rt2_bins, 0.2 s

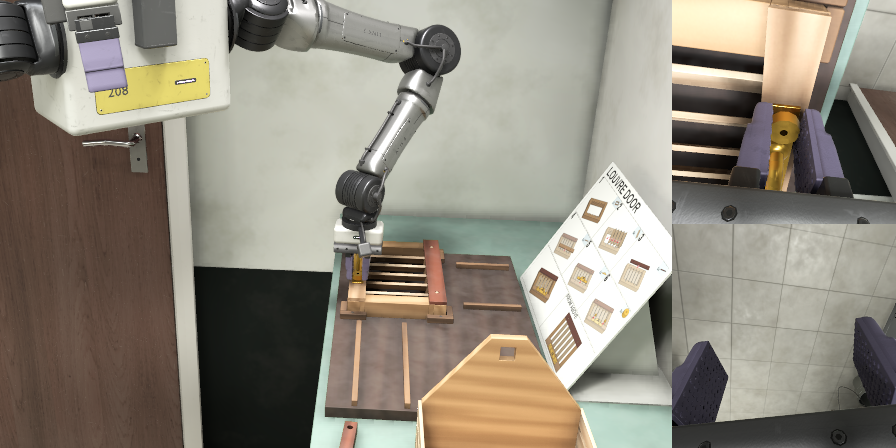R 503 -251 631, 13 6 -99, 93 -36 10, 94. L 200 365 87, 0 1 -100, -69 -72 0, 20. Base. Camera 1348 -591 840, -72 56 -40, 61 79 2

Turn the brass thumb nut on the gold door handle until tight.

0 128 128 128 128 128 128 0 128 128 128 128 128 166 161 128 128 128
